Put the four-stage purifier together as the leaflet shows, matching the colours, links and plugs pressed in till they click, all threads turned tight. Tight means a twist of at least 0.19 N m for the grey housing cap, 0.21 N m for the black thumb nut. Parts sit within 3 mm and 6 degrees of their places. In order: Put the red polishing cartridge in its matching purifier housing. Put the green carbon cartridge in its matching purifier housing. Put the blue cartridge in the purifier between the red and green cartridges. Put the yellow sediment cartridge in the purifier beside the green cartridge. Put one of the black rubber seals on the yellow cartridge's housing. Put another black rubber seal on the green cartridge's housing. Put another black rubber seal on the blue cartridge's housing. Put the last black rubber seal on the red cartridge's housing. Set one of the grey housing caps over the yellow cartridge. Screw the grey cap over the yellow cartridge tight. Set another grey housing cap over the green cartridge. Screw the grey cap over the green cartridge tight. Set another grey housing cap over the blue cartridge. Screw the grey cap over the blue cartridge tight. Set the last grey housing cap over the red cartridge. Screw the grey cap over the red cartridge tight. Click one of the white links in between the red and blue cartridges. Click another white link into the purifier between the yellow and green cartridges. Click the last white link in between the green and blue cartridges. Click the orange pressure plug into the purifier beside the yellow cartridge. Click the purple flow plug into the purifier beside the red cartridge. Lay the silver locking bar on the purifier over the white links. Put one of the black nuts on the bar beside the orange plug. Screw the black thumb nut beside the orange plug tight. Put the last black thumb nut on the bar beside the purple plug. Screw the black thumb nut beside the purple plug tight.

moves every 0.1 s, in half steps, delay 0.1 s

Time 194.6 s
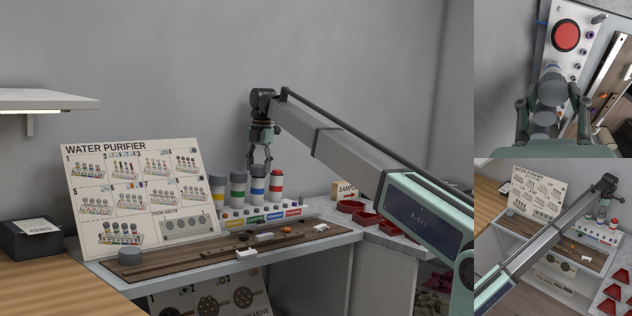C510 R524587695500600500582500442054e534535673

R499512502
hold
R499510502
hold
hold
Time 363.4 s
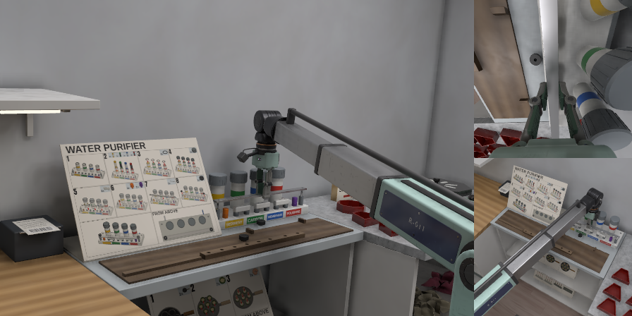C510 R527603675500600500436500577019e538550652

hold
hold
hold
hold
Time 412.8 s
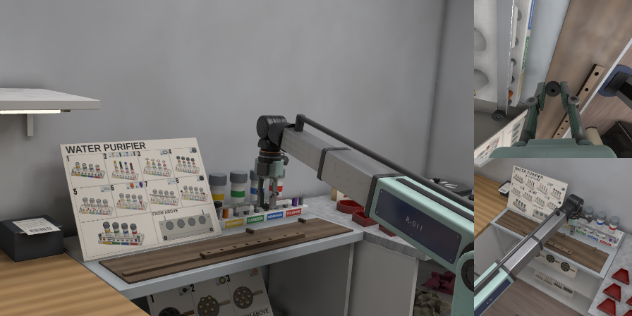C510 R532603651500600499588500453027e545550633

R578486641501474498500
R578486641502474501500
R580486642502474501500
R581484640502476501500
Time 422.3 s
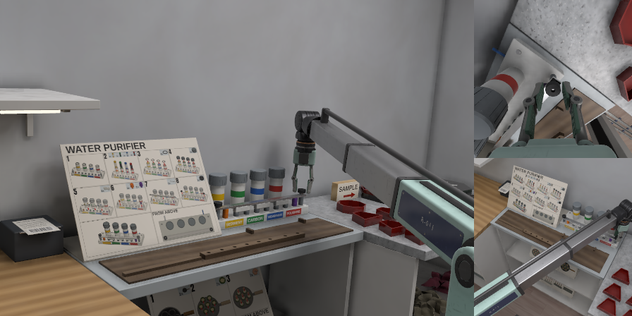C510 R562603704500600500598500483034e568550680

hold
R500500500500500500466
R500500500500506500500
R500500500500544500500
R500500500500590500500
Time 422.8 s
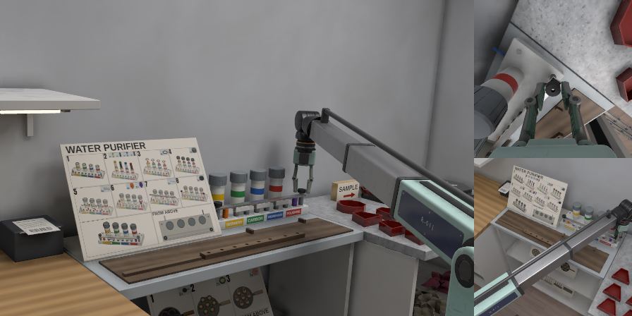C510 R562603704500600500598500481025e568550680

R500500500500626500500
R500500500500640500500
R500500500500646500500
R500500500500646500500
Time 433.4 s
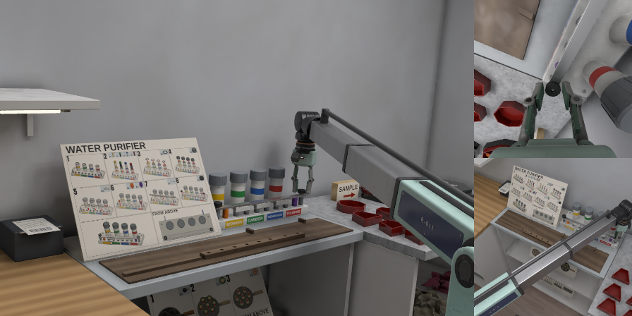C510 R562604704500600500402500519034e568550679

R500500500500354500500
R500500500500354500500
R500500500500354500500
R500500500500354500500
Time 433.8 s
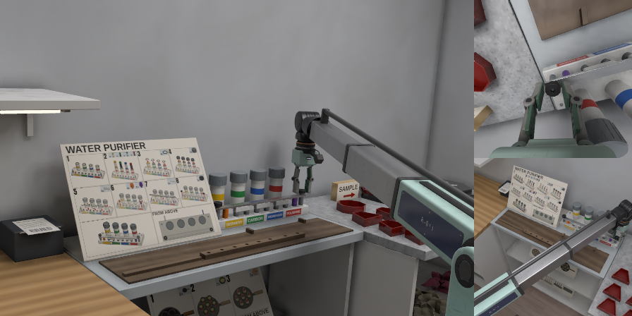C510 R562604704500600500420500440034e568550680

R500500500500354500500
R500500500501354498500
R500500500501354498500
R500500500500354500500
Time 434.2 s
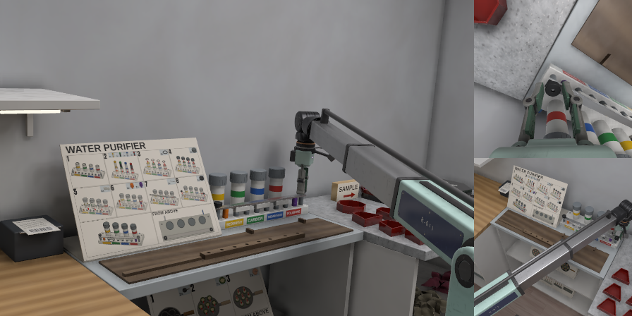C510 R562604704500600500491500400034e568550680

R500500500500354500500
R500500500500354500500
R500500500500354500500
R500500500500354500500
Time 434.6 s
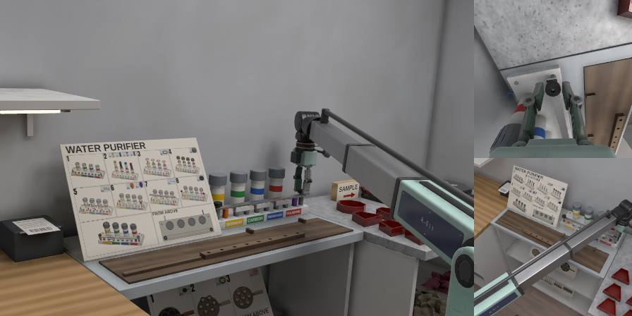C510 R562604704500600500568500426034e568550680

R500500500500362500500
R500500500500400500500
hold
R500500500500480500500
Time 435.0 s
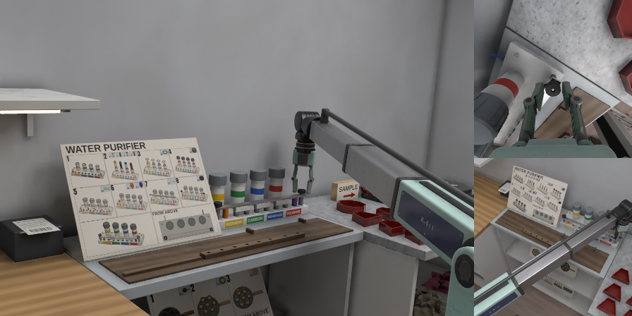C510 R562604704500600500598500480034e568550680

hold
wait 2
R500500500500498500466
R500500500500504500500
R500502500500542500500
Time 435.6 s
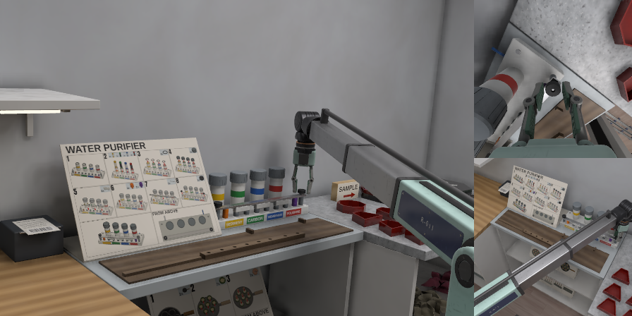C510 R562604704500600500598500483034e568550680

R500502500500588500500
R500502500500622500500
R500502500500638500500
R500502500500642500500
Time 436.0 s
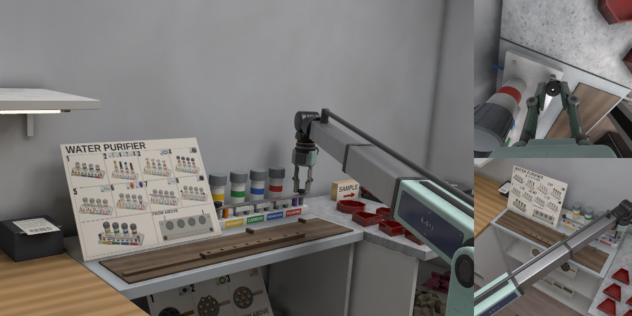C510 R562604704500600500579500439026e568550680

R500502500500642500500
R500502500500642500500
R500502500500642500500
R500502500500642500500
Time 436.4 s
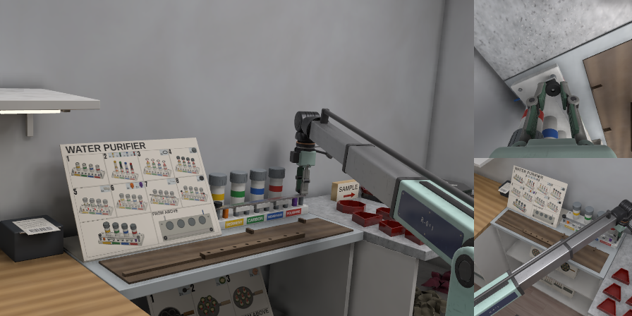C510 R562604704500600500510500401026e568550680

R500502500500642500500
R500502500500642500500
R500502500500642500500
R500502500500644500500
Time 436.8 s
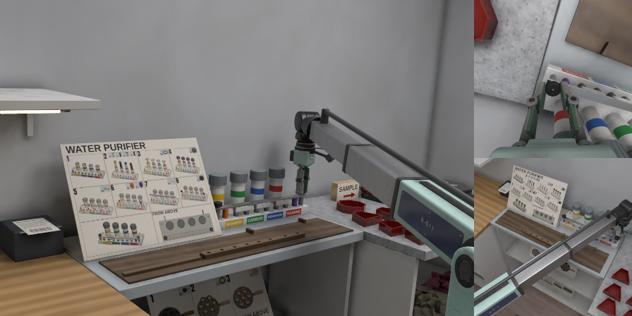C510 R562604704500600500435500424026e568550680

R500502500500644500500
R500502500500642500500
R500502500500642500500
R500502500500642500500
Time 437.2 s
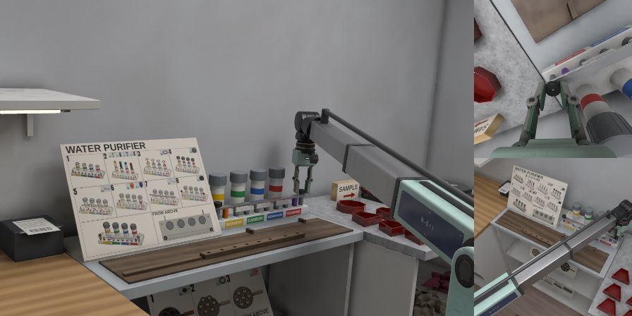C510 R562604704500600500400500495026e568550680

R500502500500642500500
R500502500500642500500
R500502500500642500500
R500502500500644500500
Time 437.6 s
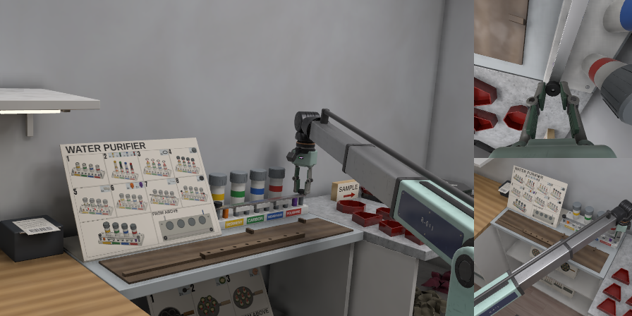C510 R562604704500600500428500569026e568550680

R500502500500636500500
R500502500500600500500
hold
hold
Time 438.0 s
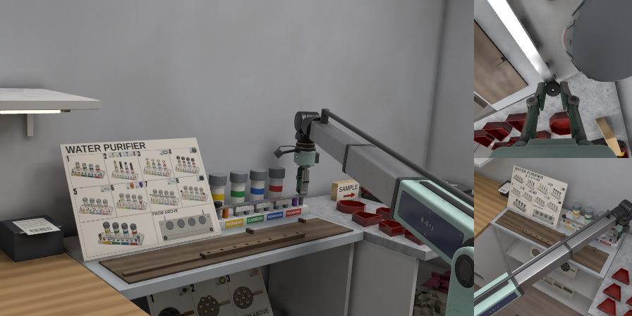C510 R562604704500600500487500599027e568551680

hold
hold
hold
R500500500500504500510
R500500500500504500508
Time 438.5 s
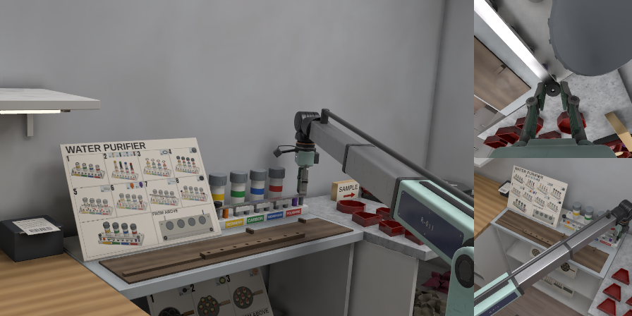C510 R562604704500600500492500600027e568551680

hold
hold
hold
hold
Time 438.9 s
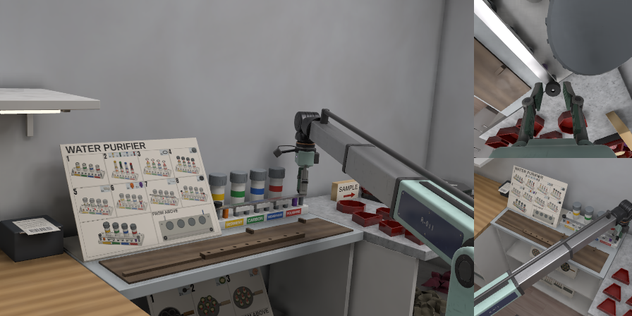C510 R562604704500600500494500600037e568551680

hold
hold
hold
R501478498500498500500
R506452492500496500500
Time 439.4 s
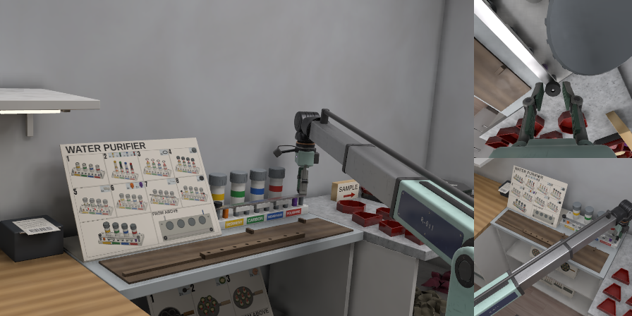C510 R562604704500600500494500600035e568550680

R524426469500490500500
R546414444500482500540
R567406422500474500540
R576402411500470500540
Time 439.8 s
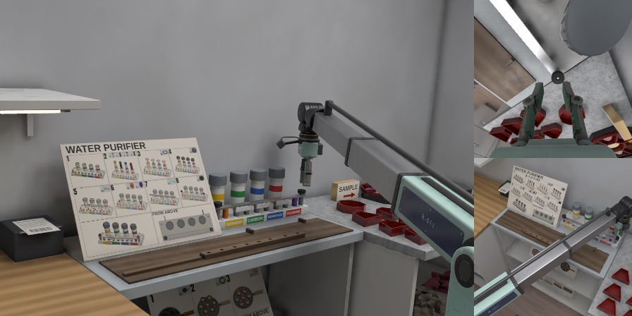C510 R566592698500600500487500599037e574538672

R577404409500470500540
R573412414500472500529
R556430431498478499500
R539450451498484499500
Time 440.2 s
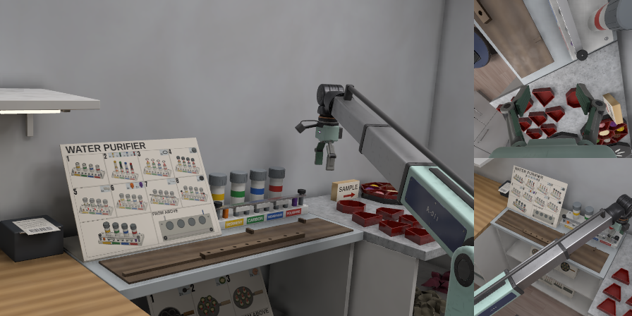C510 R579576683500600501471499596096e585525658

R522472475
R511488490500496500500
hold
R501500498
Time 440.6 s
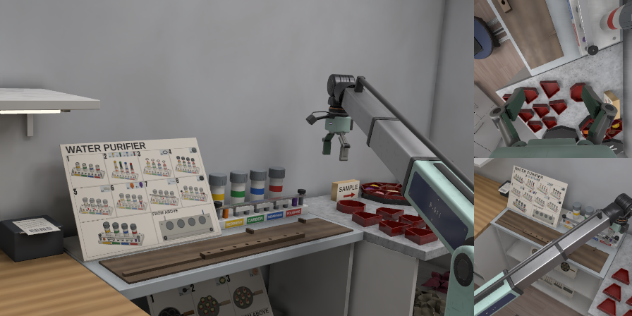C510 R583572679500600500466500594096e587522655

hold
hold
hold
hold
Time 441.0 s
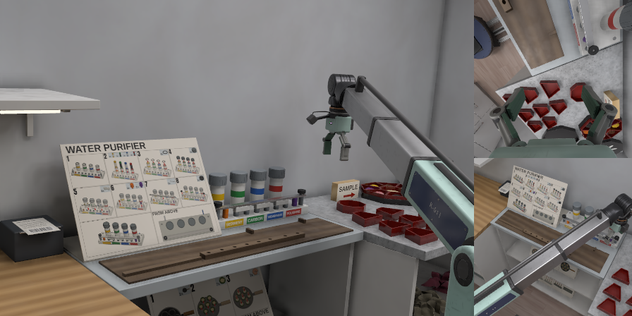C510 R583571679500600500466500594096e587522655

hold
hold
hold
hold
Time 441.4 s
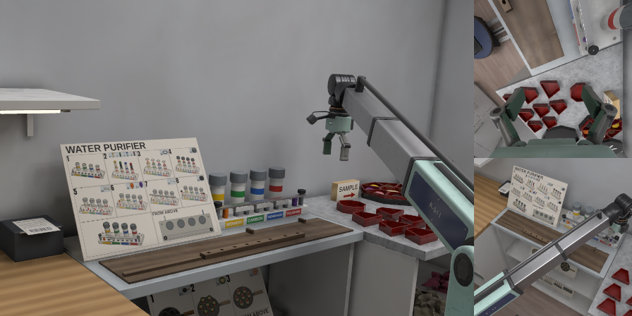C510 R583572679500600500466500594096e587522655

done
